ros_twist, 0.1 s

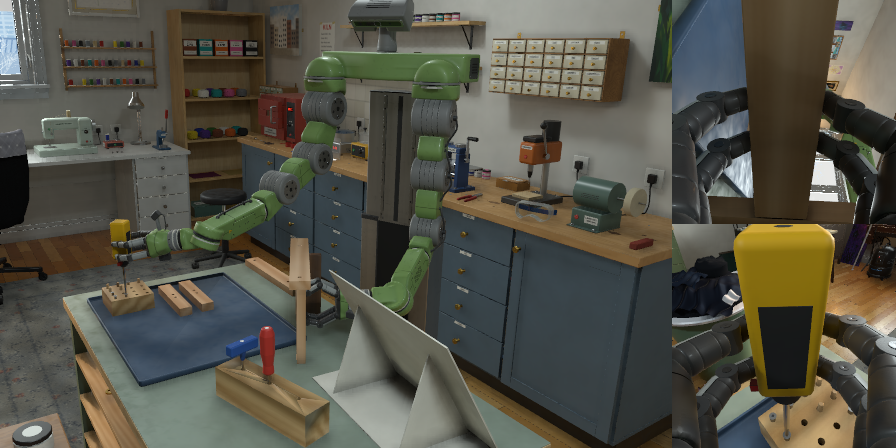R 717 -428 200, 50 -85 -18, -86 -50 1, 34, tips 18 -24 145, 18 26 146, -18 26 145, -18 -24 145. L 527 69 98, 66 -75 -3, 2 -1 100, 42, tips 17 30 144, 18 -28 144, -18 -29 144, -18 30 145. Base. Camera 1688 1002 747, -78 -56 -28, -58 81 2

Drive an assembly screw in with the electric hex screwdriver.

right_twist: {linear: {x: 0.000, y: 0.000, z: 0.000}, angular: {x: 0.00, y: 0.00, z: 0.00}}
right_gripper: {position: 0.019}
right_thumb: {thumb_x: 0.000, thumb_y: 0.000, thumb_z: 0.000}
right_index: {index_x: 0.000, index_y: 0.000, index_z: 0.000}
right_middle: {middle_x: 0.000, middle_y: 0.000, middle_z: 0.000}
right_ring: {ring_x: 0.000, ring_y: 0.000, ring_z: 0.000}
left_twist: {linear: {x: -0.003, y: 0.004, z: -0.001}, angular: {x: 0.00, y: 0.00, z: 0.00}}
left_gripper: {position: 0.028}
left_thumb: {thumb_x: 0.000, thumb_y: 0.000, thumb_z: 0.000}
left_index: {index_x: 0.000, index_y: 0.000, index_z: 0.000}
left_middle: {middle_x: 0.000, middle_y: 0.000, middle_z: 0.000}
left_ring: {ring_x: 0.000, ring_y: 0.000, ring_z: 0.010}
cmd_vel: {linear: {x: 0.000, y: 0.000}, angular: {z: 0.00}}
